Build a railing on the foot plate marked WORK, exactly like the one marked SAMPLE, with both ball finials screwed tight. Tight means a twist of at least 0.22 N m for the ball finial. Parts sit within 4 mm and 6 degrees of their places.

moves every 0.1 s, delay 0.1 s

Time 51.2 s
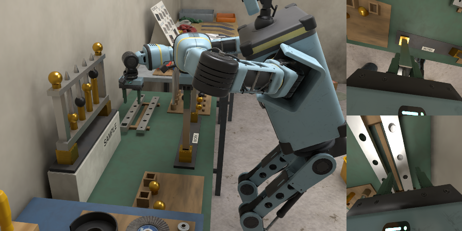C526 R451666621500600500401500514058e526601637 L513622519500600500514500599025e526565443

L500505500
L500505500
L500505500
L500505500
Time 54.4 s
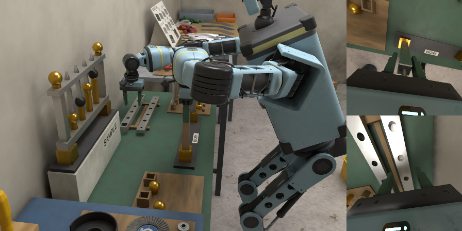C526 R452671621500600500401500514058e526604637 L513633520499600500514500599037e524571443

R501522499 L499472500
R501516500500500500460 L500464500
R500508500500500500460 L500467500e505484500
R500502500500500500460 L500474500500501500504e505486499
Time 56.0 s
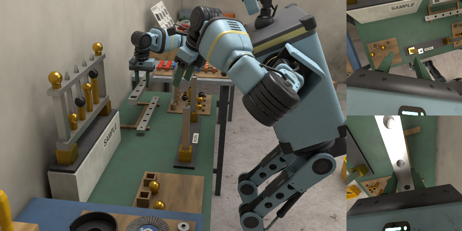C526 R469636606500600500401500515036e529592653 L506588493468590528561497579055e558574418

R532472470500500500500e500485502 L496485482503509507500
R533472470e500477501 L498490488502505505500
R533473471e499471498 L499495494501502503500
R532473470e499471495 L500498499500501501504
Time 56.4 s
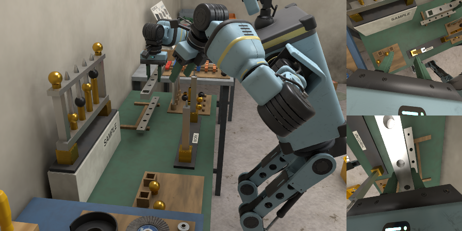C526 R483624593500600500401500515036e530583653 L505583487464586535569499573055e564577416

R533473470e499471492
R533472470e499474490 L500500500500500500497
R532472470e499477488
R532472470500499500500e500470485
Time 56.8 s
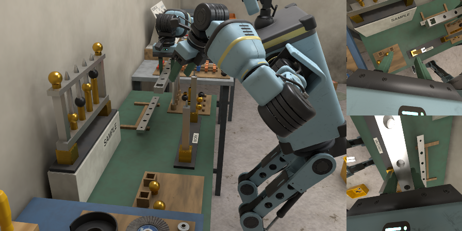C526 R497613580500600500401500515036e529572649 L505583487464586535569499572056e564577416

R533472470e501469482
R533474469e500477481 L500500500
R532480470e499484480
R530489472e499487480
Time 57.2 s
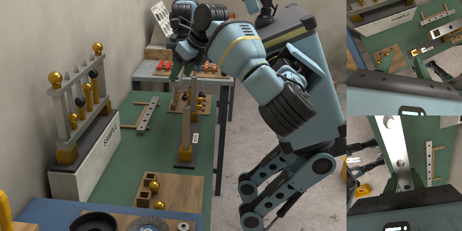C526 R512603567500600500401500514036e529562641 L505583487464587535569499572056e563577416

R523507478
R515524486
R507526494
R502519498
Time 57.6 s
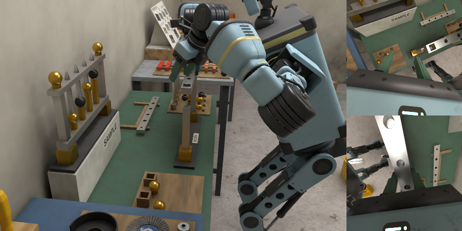C526 R519610561501600500401501514036e528564637 L505583487464586535569499572056e563577416

R500509500
hold
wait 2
R500499500
R500501500
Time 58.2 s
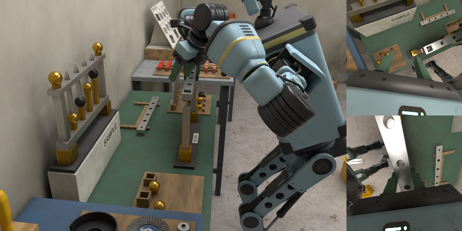C526 R519612561501600500401501514036e527566637 L505583487464586535569499572056e563577416

R500503499
R500504499
R500505499499500500500
R500505500
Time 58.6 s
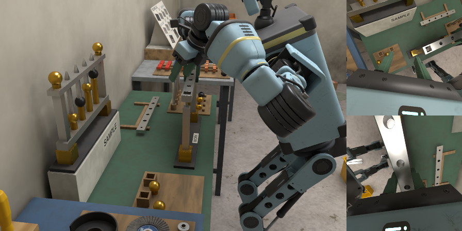C526 R519615560501600499401501514036e527567637 L505583487464586535569499572056e563577416

R500504500
R500504500
R500504500
R500504500
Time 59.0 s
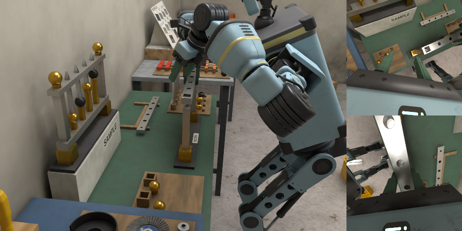C526 R519617560501600499401501514036e526569637 L505583487464586535569499572056e563577416

R500504499500500499500
R500504499
R500504500
R500505500
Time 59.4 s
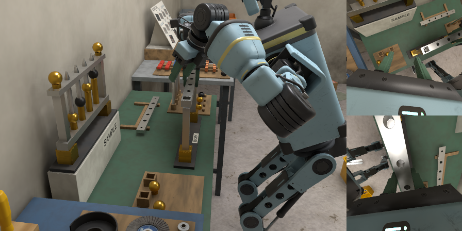C526 R519620560502600499401502514036e526570637 L505583487464586535569499572056e563577416

R500505500
R500504500
R500504500
R500504500
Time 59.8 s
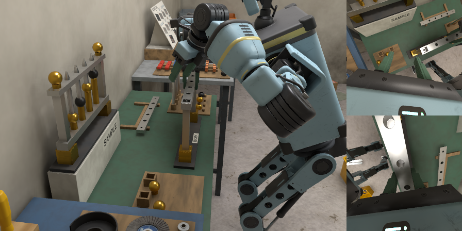C526 R519622560502600499401502514036e526572637 L505583487464586535569499572056e563577416

R500504500
R500504500
R501504500
hold
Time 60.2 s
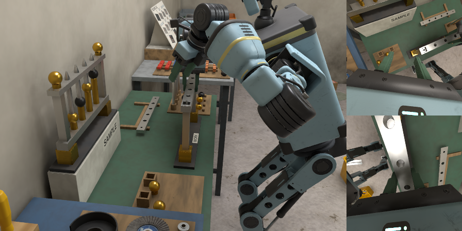C526 R519625560502600499401502514036e526573637 L505583487464586535569499572056e563577416

hold
hold
R499507500e500501501
R499516500e499507501
